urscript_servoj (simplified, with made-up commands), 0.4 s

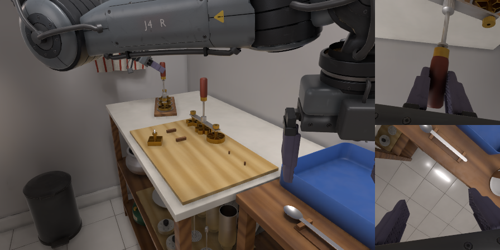R joints 20 1 21 82 15 -99 72, 529 -377 237, 9 13 -99, 96 -28 5, 94. L joints -44 81 -48 89 57 -10 90, 224 624 202, 79 20 -57, -25 97 0, 26. Torso joints 657. Base. Camera 347 -641 417, 0 92 -38, 100 -1 -3
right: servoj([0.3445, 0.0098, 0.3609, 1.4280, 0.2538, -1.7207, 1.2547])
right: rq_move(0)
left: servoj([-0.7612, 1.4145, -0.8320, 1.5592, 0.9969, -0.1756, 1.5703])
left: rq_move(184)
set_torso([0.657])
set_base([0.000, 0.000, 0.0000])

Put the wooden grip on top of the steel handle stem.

left: servoj([-0.7568, 1.4072, -0.8307, 1.5526, 0.9917, -0.1715, 1.5684])
left: rq_move(130)
